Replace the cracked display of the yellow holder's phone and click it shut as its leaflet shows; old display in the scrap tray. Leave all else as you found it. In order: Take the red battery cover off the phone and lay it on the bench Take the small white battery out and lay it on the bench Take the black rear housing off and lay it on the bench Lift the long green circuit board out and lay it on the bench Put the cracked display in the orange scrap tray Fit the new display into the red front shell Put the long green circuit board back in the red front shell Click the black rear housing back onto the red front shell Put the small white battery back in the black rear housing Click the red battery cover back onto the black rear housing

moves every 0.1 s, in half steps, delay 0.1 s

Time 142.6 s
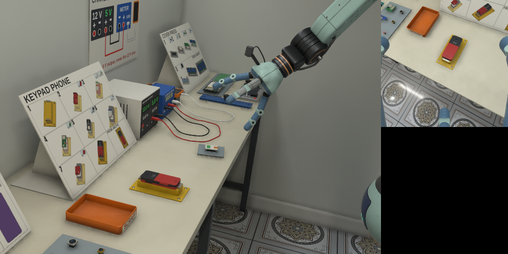C522 R532594534426565483518543588142t500418647i571541647m429541647e632488523

hold
B505503500
B516509500
B529516500
B537521500
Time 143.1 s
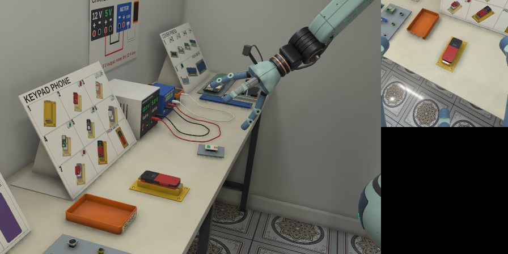C522 R528593533426565483517543588142t500418647i571541647m429541647e629488523

B536521500
B527515500
B513507500
hold
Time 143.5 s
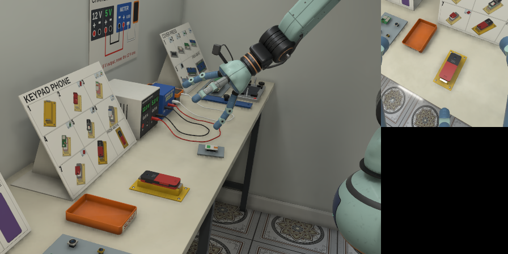C522 R510594532426565483518543588142t500418647i571541647m429541647e612487522

hold
hold
hold
hold
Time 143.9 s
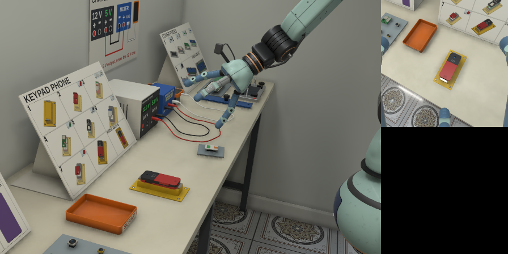C522 R512594532426565483518543588142t500418647i571541647m429541647e612488522

hold
hold
hold
hold
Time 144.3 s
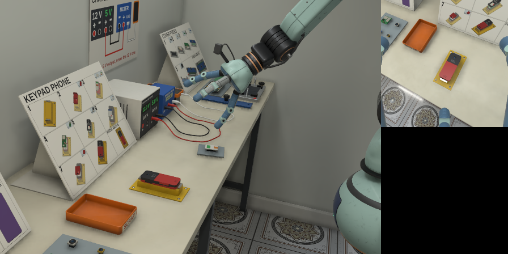C522 R511594532426565483518543588142t500418647i571541647m429541647e611488522

hold
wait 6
R497504499504494500500t500511500i491495500m509495500
R496506498509488499500t500512500i490494500m510494500
R495510499513482499500t500511500i491495500m509495500
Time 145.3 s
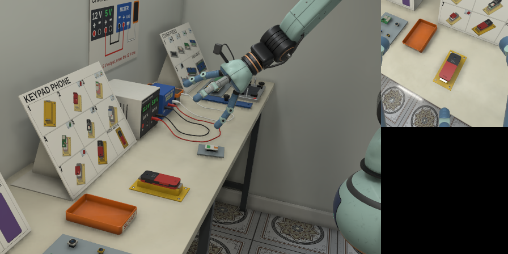C522 R511594532426565483516542589142t500421647i568539647m431539647e611488522

R492514498516476500500t500507499i491495499m509495499
R490518499519472501500t500506500i491495500m509495500
R489518497521470500500t500505500i491495500m509495500
R491518496522470499500t500506500i490494500m510494500
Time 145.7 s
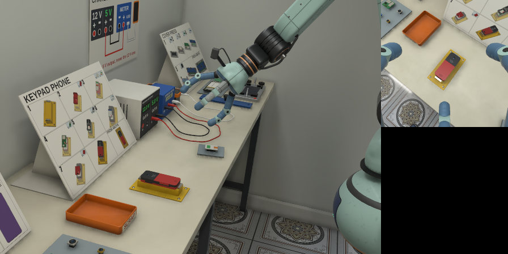C522 R510597532430568478500531595113t500434647i555532647m445532647e607489524

R491518496522470499500t500507500i490494500m510494500
R491518496522470499500t500508500i490494500m510494500
R491516496521470500500t500508500i490494498m510494498
R492516498521470500500t500508500i490494494m510494494
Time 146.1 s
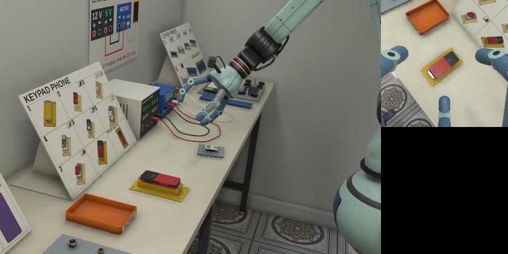C522 R508601531436572475478515596090t500442647i544525647m456525647e602491526

R492518498521470500500t500508500
R491518496523470500500t500508500i495497494m505497494
R491518496522470499500t500512493
R491518496521470500500t500508496i497499499m503499499
